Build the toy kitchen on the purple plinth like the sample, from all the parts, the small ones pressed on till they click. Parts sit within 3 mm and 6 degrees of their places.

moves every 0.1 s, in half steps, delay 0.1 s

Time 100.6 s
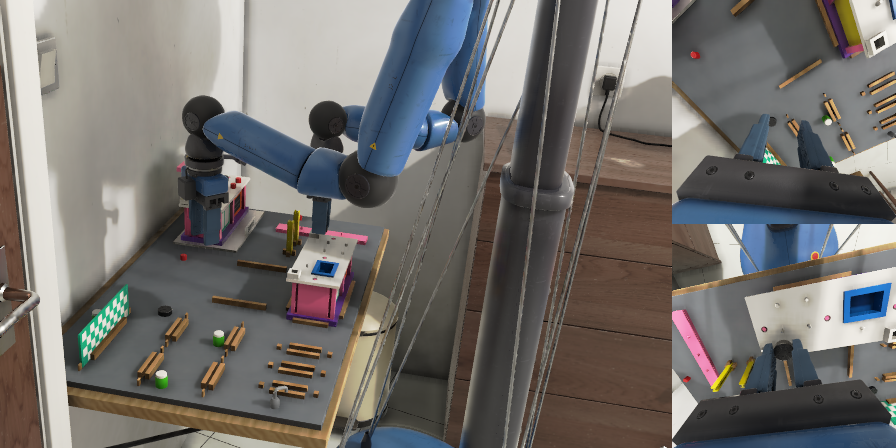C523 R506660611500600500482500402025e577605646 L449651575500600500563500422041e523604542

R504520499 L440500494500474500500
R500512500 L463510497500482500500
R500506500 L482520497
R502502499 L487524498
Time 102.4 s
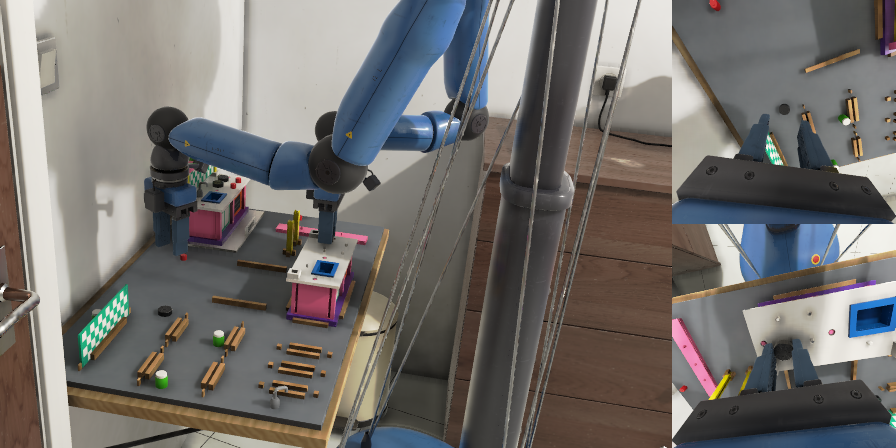C523 R509664610500600500482500402025e579604648 L436657573500600500576500435041e510600545

R502512499
R500508500
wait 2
R501512502
R501520502
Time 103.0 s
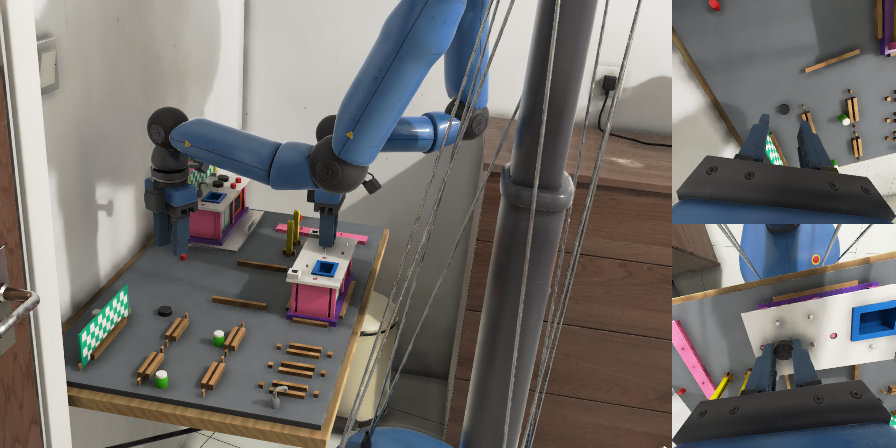C523 R509666610500600500482500402025e579604648 L436657573500600500576500435041e511600545

R503528503
R504534505499500498500
R505532503
R504530502
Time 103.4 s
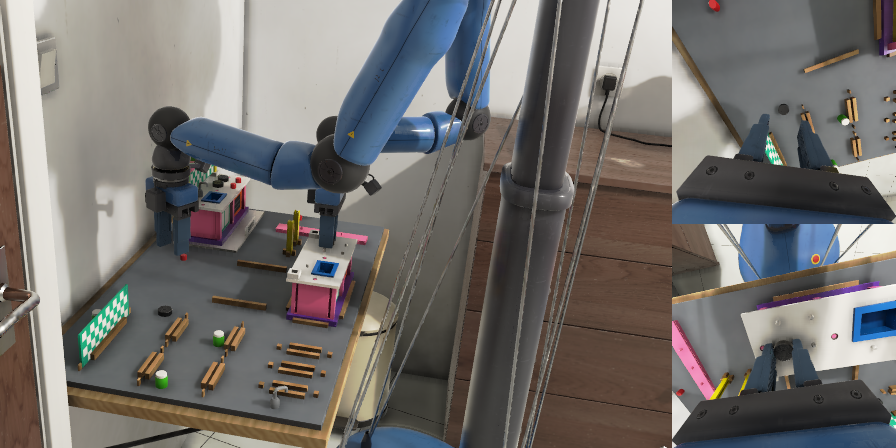C523 R509666610500600500482500402026e580604648 L436657573500600500576500435041e511599545

R501518502
R501506502
R501504502
hold
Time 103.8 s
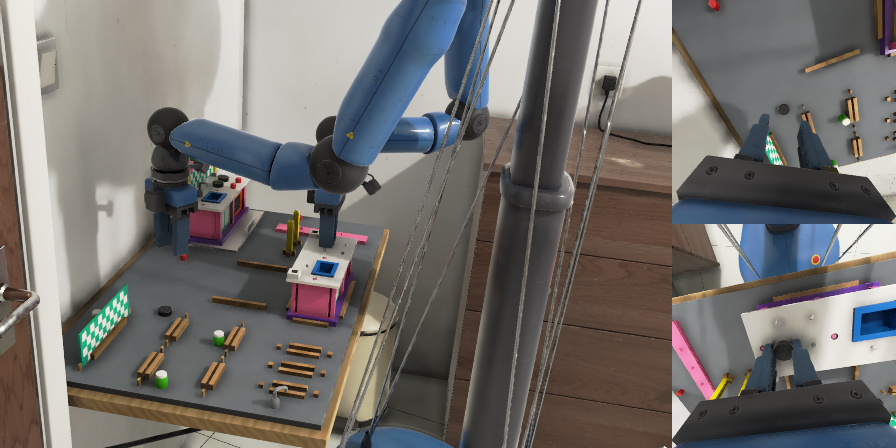C523 R509666610500600500482500402025e580605648 L436657573500600500576500435041e511600545

R500504500
hold
R500500500500500500500
hold
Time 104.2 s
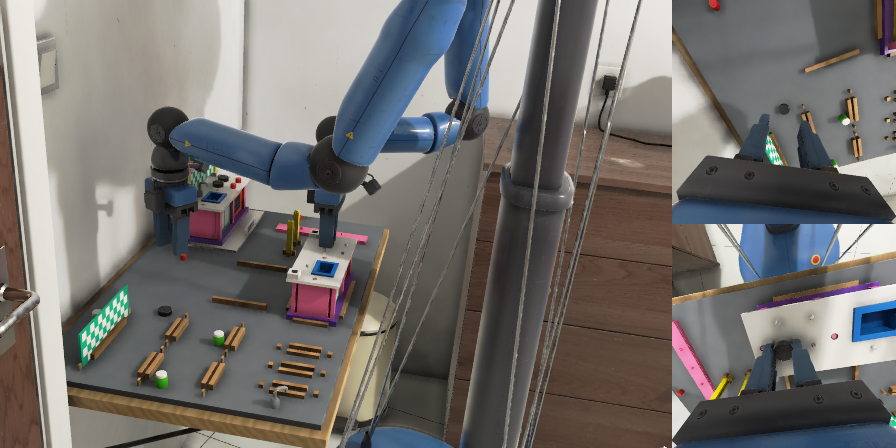C523 R509666610500600500482500402025e580604648 L436657573500600500576500435041e510600545

hold
hold
R500500500500500500511
L500500500
hold
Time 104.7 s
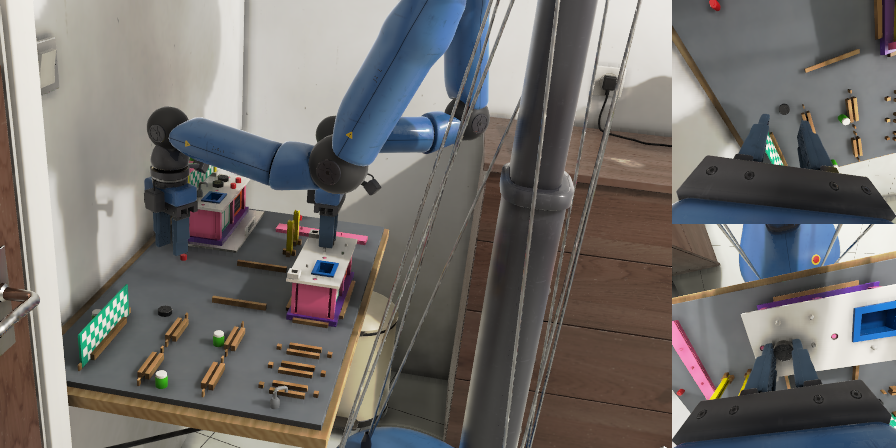C523 R509666610500600500482500402025e580604648 L436657573500600500576500435041e510600545

hold
hold
hold
R500486500 L498512491
R500470503500500500490 L494528481
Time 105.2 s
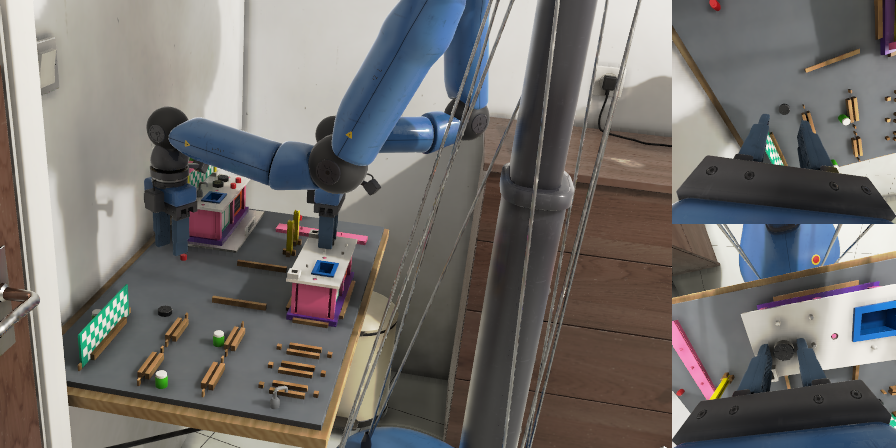C523 R509666610500600500482500402036e580604648 L436657573500600500576500435041e510600545

R495456515 L493558480
R486450533 L496582483
R474468559 L497590490
R463492584 L497582497
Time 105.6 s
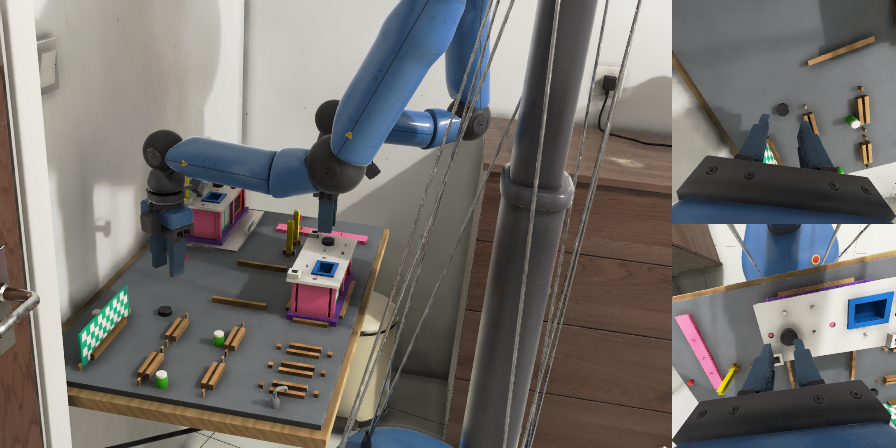C523 R508658614500600500482500402026e580604647 L435669569501600500576499435041e509599544

R461506596 L500560500
R461510599 L501538502
R459508597 L500520500
R460510595 L500510500
